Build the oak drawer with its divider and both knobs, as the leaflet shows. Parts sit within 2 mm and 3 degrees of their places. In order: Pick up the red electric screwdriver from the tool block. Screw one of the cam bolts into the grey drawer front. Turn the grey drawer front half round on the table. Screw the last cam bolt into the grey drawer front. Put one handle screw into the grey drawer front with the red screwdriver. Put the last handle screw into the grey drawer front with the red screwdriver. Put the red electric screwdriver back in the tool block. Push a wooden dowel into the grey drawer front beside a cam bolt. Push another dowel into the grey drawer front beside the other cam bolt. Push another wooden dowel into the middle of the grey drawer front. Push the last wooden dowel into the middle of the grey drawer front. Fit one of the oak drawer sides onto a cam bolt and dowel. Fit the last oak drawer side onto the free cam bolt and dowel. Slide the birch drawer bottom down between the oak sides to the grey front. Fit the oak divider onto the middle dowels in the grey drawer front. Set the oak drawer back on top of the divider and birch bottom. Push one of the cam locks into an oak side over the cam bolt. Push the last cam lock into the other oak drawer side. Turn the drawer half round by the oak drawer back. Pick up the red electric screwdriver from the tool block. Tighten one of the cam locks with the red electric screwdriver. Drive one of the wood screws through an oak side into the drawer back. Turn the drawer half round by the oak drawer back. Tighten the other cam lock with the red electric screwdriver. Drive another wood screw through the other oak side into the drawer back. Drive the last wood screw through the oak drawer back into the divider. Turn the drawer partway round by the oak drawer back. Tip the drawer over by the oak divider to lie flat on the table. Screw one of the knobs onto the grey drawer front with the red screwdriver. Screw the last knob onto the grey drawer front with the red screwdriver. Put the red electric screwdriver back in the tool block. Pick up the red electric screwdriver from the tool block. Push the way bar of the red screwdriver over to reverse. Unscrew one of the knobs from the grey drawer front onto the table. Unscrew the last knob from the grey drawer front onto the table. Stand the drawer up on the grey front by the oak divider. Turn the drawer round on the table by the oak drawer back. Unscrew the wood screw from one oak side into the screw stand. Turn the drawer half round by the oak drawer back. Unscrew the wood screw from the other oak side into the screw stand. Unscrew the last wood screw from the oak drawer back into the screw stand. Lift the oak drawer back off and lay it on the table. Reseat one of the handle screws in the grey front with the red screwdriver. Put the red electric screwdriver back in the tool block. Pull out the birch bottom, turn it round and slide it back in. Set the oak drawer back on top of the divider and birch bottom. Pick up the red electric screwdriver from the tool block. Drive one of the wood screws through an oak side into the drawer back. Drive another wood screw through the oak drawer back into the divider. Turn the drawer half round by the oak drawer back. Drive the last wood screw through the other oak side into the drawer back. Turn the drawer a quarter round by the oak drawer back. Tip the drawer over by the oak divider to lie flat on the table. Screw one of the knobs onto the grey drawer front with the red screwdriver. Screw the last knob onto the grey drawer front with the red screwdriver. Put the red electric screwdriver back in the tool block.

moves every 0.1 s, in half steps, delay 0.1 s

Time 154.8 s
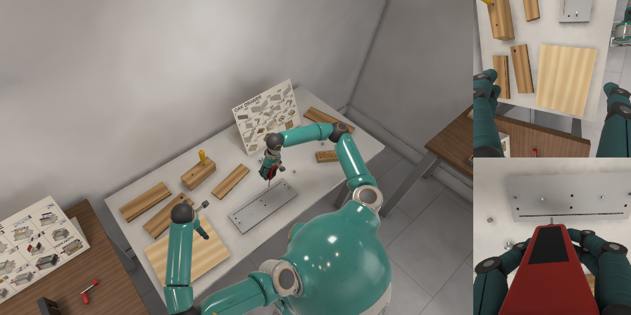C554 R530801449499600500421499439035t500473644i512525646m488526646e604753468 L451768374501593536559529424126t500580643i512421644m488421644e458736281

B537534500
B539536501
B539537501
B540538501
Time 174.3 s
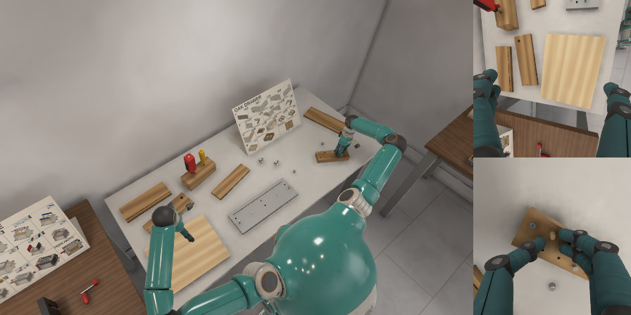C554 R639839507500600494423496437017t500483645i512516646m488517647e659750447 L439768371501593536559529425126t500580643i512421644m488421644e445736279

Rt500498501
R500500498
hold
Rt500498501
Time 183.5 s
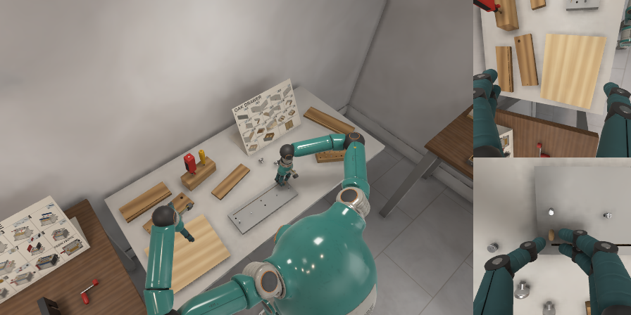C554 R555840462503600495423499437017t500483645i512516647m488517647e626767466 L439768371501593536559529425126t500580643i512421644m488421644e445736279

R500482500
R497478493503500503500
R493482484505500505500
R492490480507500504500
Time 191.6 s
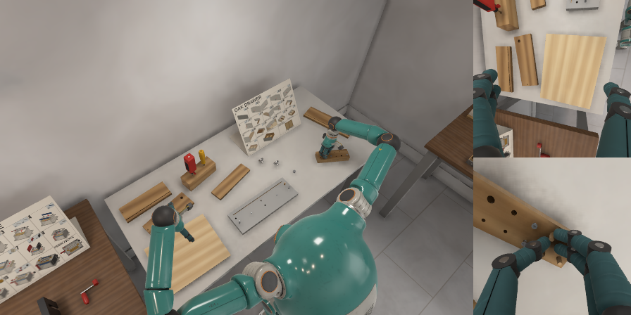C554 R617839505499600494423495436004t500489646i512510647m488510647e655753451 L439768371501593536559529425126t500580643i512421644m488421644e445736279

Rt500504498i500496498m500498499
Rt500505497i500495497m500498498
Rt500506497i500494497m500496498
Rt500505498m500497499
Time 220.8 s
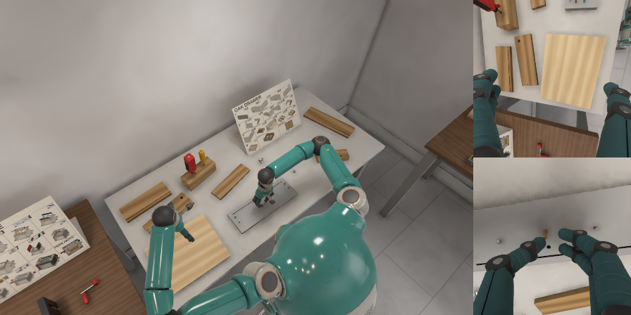C554 R525836429501600501413501451016t500483645i512516647m488516646e589773466 L439768371501593536559529425126t500580643i512421644m488421644e445736279

hold
hold
R500502500
R500508500
R500514500
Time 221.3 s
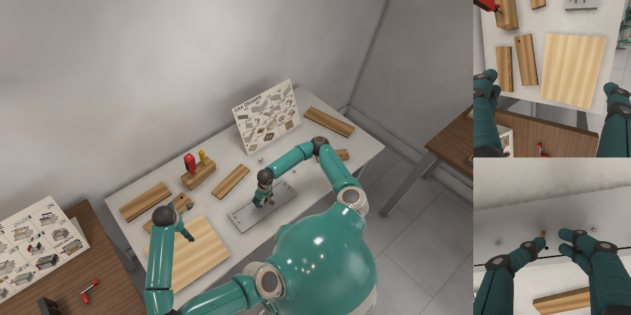C554 R524836428500600501413501451016t500483645i512516647m488516646e588774466 L439768371501593536559529425126t500580643i512421644m488421644e445736279

R500514500
R500516500
R500520500
R500522500t500499501
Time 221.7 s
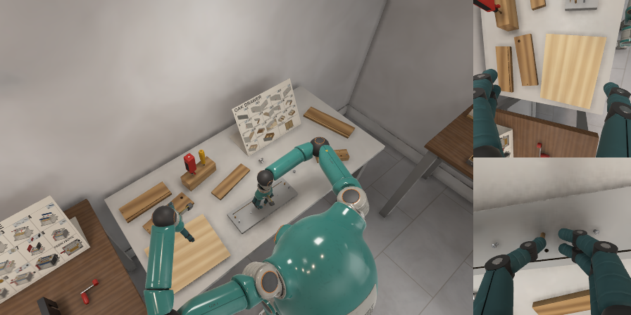C554 R525838428501600501413501451016t500483645i512516647m488516646e588775465 L439768371501593536559529425126t500580643i512421644m488421644e445736279

R500522500
R500524500498500501500
R500524500t500498502
R499524498
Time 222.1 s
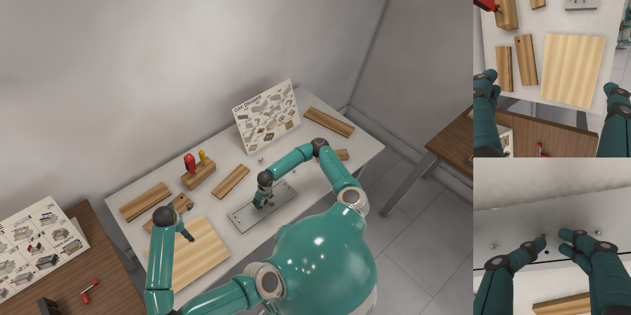C554 R525840428501600501413501451015t500484644i512516647m488516646e588776465 L440768371501593536559529425126t500580643i512421644m488421644e445736279

hold
Rt500497503
hold
Rt500497503
R500516500t500497503
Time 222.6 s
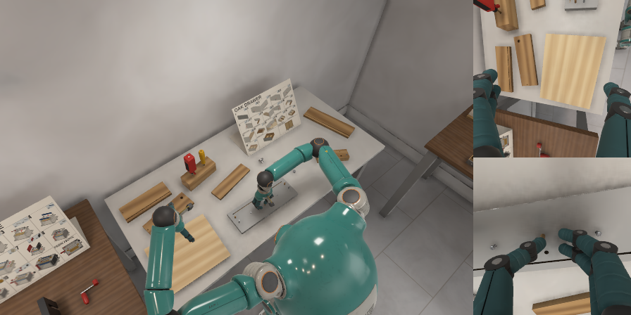C554 R525840428501600502413502451016t500483645i512516647m488516646e588776465 L440768371501593536559529425126t500580643i512421644m488421644e445736279

R500506500
R503486503t500496503m500501500
R510460509498504501500
R525442524500512502500t500499500
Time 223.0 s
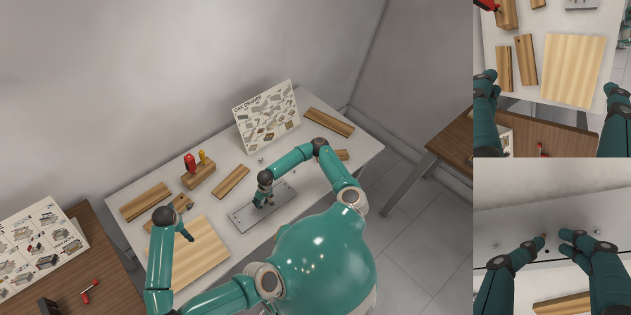C554 R525837429501600500413501451019t500481647i512516647m488517646e588775466 L439768371501593536559529425126t500580643i512421644m488421644e445736279

R548446542500520502500t500501498
R566458559500528502500t500502498
R578466570498532501500
R583470575498536501500
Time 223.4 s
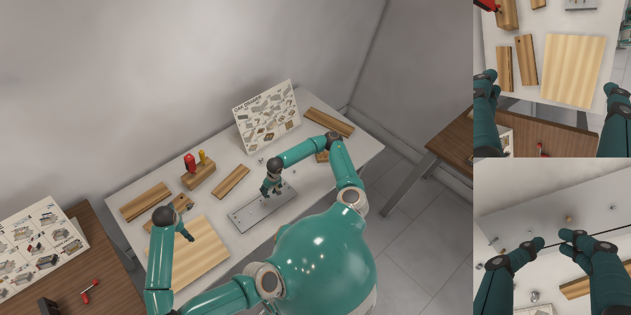C554 R536827439499600500406499466018t500481646i512516647m488517646e602768468 L439768371501593537559529425126t500580643i512421644m488421644e445736279

R585474575500536500500e614456486
R585478575500536500500
R587482578498538501500
R587488578498538501500
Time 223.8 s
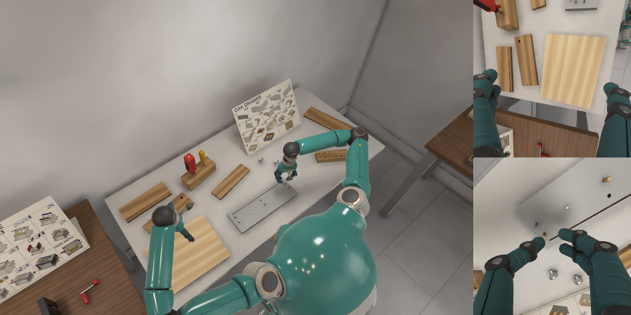C554 R555821455498600500400498493018t500482646i512516647m488517646e627759465 L439768371501593537559529425126t500580643i512421644m488421644e445735279

R588492578500538500500
R590496579500538500500
R588502578500538500500
R587508578500536500500
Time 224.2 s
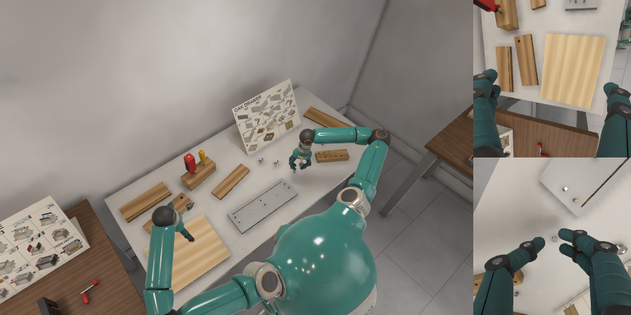C554 R574819472496600500402497521018t500482646i512516647m488517646e646752456 L439768371501593536559529425126t500580643i512421644m488421644e445736279

R585512575500536502500
R585516575500538502500
R587522576500538502500
R585526573498536500500
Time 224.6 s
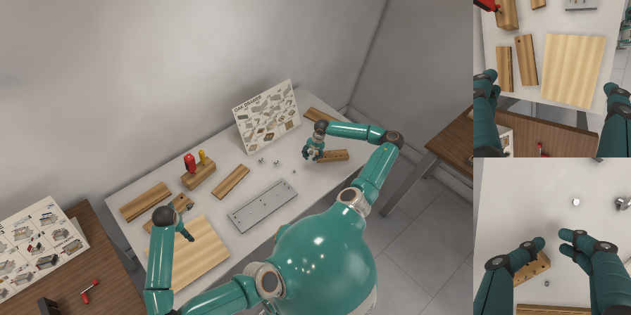C554 R592822488495600500412495548018t500482646i512516647m488517646e655747449 L439768371501593536559529425126t500580643i512421644m488421644e445736279

R585530575500536500500
R582532573500534500500
R577530567500532502500
R563526556500528500500
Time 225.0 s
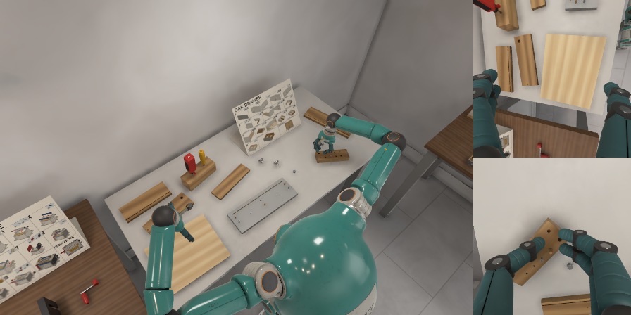C554 R610828504494600500428495569018t500482646i512516647m488517646e657747447 L439768371501593536559529425126t500580643i512421644m488421644e445736279

R543520537500518500500
R522510520502510500500
hold
R502500500
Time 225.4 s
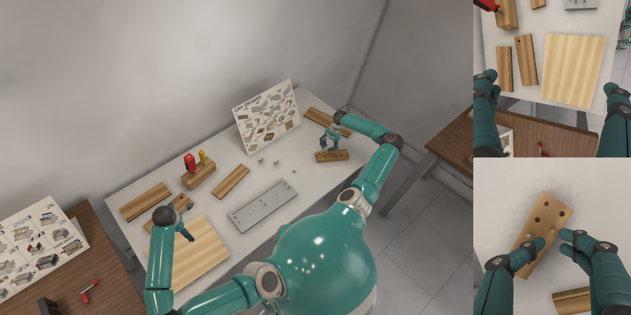C554 R618831511493600501437495577018t500482646i512516647m488517646e656750449 L439768371501593536559529425126t500580643i512421644m488421644e445736279

hold
hold
R500508502
R500518502
R498528501498500500500e489508510
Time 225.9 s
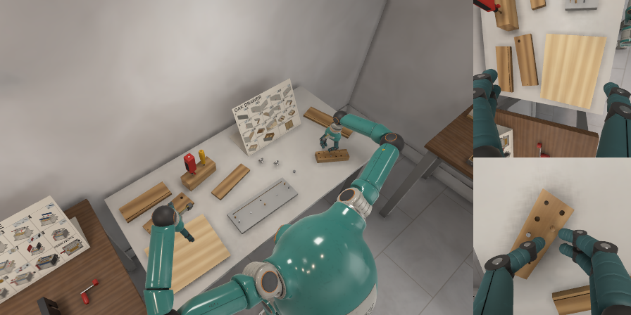C554 R619831511494600502437495577018t500482646i512516647m488517646e656750449 L439768371501593536559529425126t500580643i512421644m488421644e445736279

R498532501
R498528501
R502522499
R500516498
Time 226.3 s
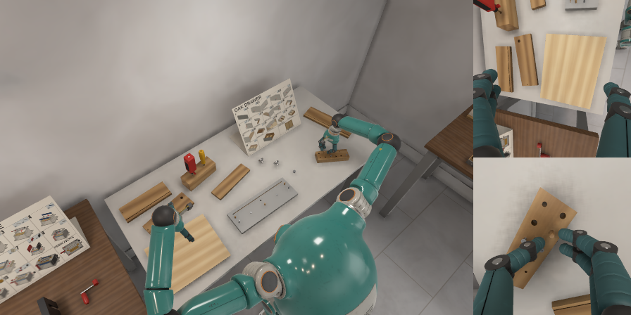C554 R618837512494600501437495577018t500482646i512516647m488517646e655752450 L439768371501593536559529425126t500580643i512421644m488421644e445736279

R500510500
hold
hold
hold
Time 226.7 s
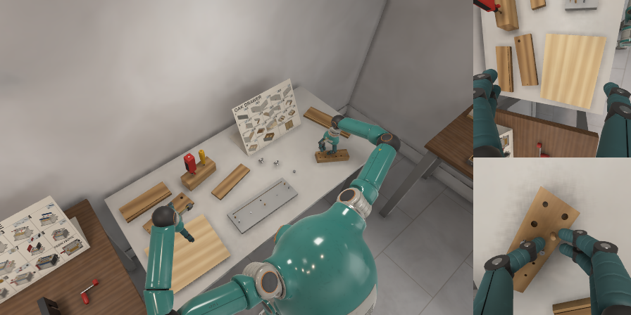C554 R619839512494600501437496577018t500482645i512516647m488517646e654753451 L439768371501593536559529425126t500580643i512421644m488421644e445736279

hold
R498504500
R498502500
R498500500
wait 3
R500500500t500505500i500494500m500495500
hold
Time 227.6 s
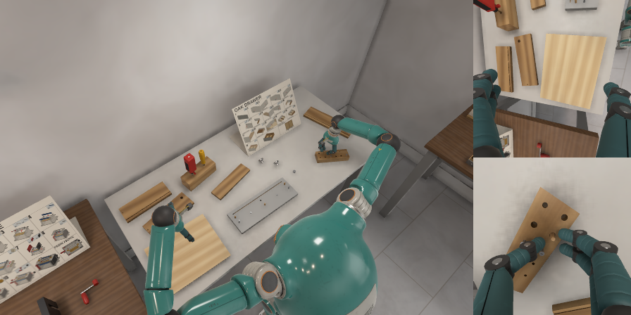C554 R618839512494600501437495577018t500482645i512516647m488517646e655753451 L439768371501593536559529425126t500580643i512421644m488421644e445736279

Rt500505500i500494500m500495500
Rt500505500i500494500m500495500
Rt500505500i500494500m500495500
Rt500505500i500494499m500495500
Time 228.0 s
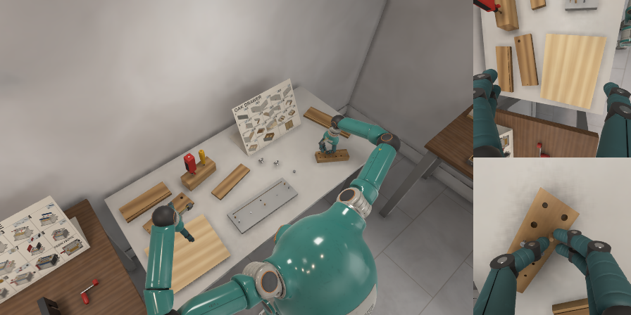C554 R618839512494600501437495577005t500488646i512509647m488511647e655753451 L439768371501593536559529425126t500580643i512421644m488421644e445736279

Rt500500499i500499499m500495500
Rt500501500i500497499m500499500
Rt500505498i500494498m500498499
Rt500507497m500498498
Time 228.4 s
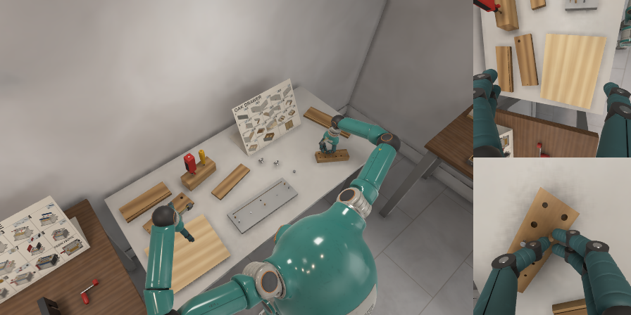C554 R618839512494600501437495577001t500489646i512508647m488507647e655753451 L439768371501593536559529425126t500580643i512421644m488421644e445736279

Ri500494497
Ri500493497
Rt500505499i500492497
Rt500504499
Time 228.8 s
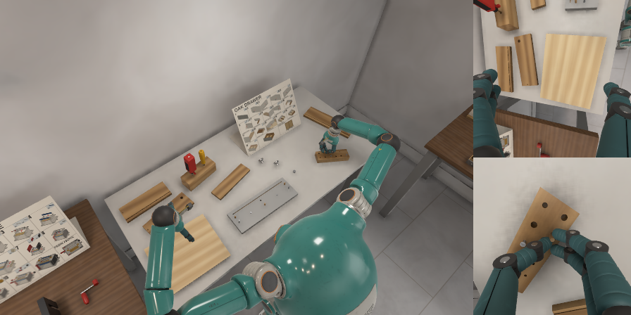C554 R618839512494600501437495577000t500491645i512508647m488505645e655753451 L439768371501593536559529425126t500580643i512421644m488421644e445736279

hold
hold
R500492500
R500480500
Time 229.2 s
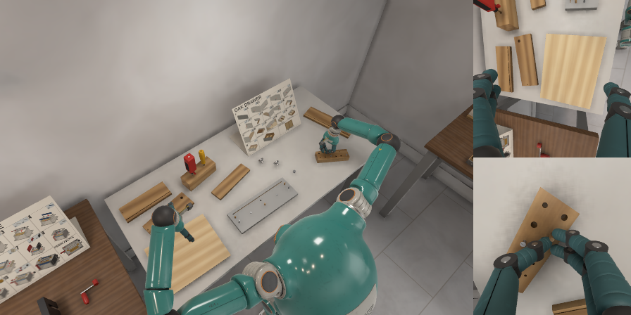C554 R618839512494600501437495577000t500491645i512508648m488505645e655753451 L439768371501593536559529425126t500580643i512421644m488421644e445736279

R500460500
R497446497500498500500
R482442488500492500500
R463450473500486500500
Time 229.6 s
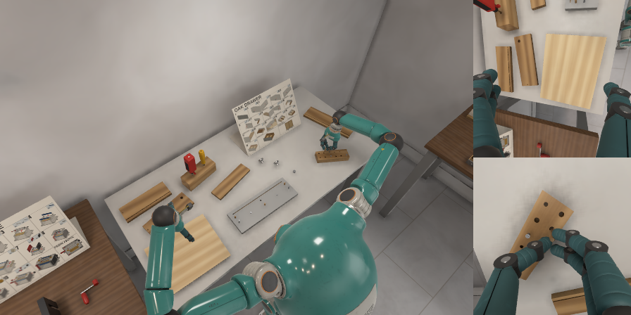C554 R618830511494600501436495576000t500491645i512508648m488505645e656750449 L439768371501593536559529425126t500580643i512421644m488421644e445736279

R439458455500476500500
R420466438500466500500
R411470432500462500500
R409474431498462500500
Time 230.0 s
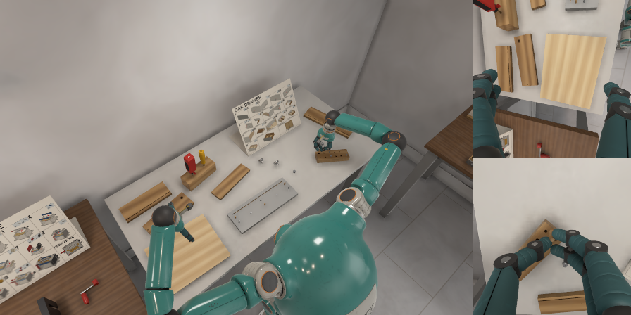C554 R603821500494600500422495562000t500491645i512508648m488505645e657746447 L439768371501593536559529425126t500580643i512421644m488421644e445736279

R409480431498462500500
R407484431500462502500
R406488429500460502500e463510528
R404492426498460500500e455516535
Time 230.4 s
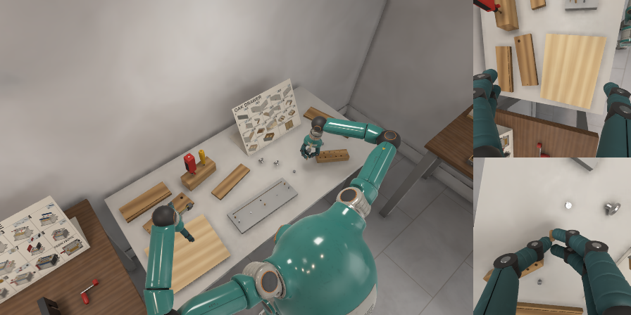C554 R584817485494600498407495537000t500491645i512508648m488505645e653748451 L439768371501593536559529425126t500580643i512421644m488421644e445736279

R406498429500460500500
R409506431500462502500
R407510431500462502500
R408518429498462500500
